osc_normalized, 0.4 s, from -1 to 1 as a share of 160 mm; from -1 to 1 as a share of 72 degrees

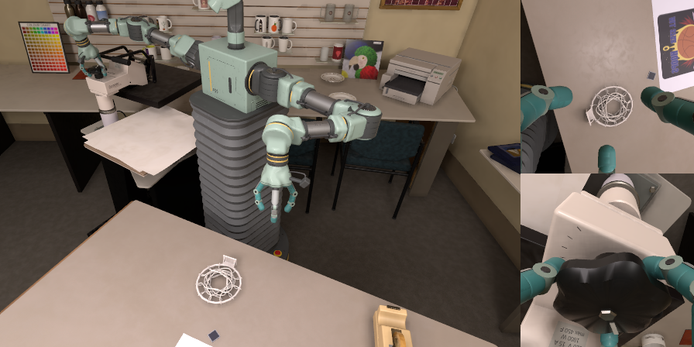R 273 -781 411, -24 -12 -96, 21 -98 7, 76, tips 0 -48 146, 40 19 147, -38 25 147. L 353 513 372, 20 17 -96, 74 62 26, 70, tips 0 43 147, 38 -22 147, -37 -22 147. Base. Camera 894 961 1054, -57 -54 -61, -70 72 2

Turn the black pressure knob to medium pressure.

[0.004, -0.011, -0.007, -0.098, -0.063, -0.442, 0.19, 0.000, 0.026, -0.009, -0.007, -0.018, -0.008, 0.013, -0.028, -0.013, 0.006, -0.006, 0.001, 0.001, 0.001, 0.000, 0.01, 0.000, 0.000, 0.000, 0.000, 0.000, 0.000, 0.000, 0.000, 0.000, 0.000, 0.001, 0.001]
